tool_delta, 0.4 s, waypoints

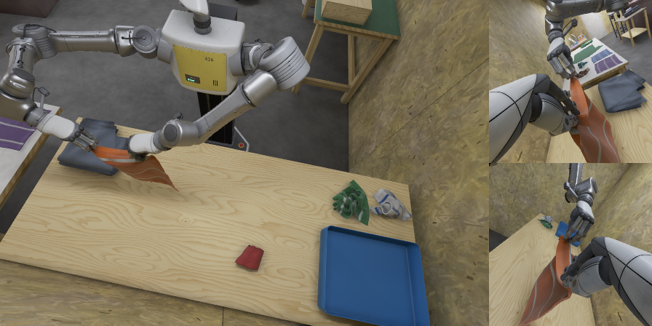R -488 747 407, 26 97 -4, 90 -26 -36, 0, tips 19 49 132, 26 55 136, 7 60 135, -12 51 132. L -303 748 376, -26 96 4, 96 26 6, 0, tips 18 -46 133, 26 -58 135, 5 -57 136, -11 -52 131. Base. Camera 1150, 7 90 42, 100 -8 0

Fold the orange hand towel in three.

R501501500500500500500t505537477i493475487m499487494r500501500 L500501499500500500500t506460475i494524488m501515492r500500500 B500500500
